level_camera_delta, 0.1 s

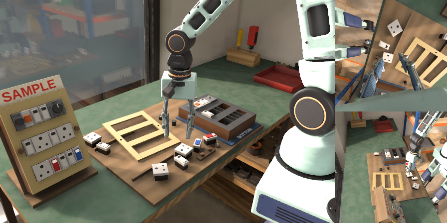R 39 490 762, 0 100 0, -99 0 13, 54. Base. Camera 611, 1 49 87, 100 -2 0

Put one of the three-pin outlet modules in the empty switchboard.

R471503450499481500500 B500500500
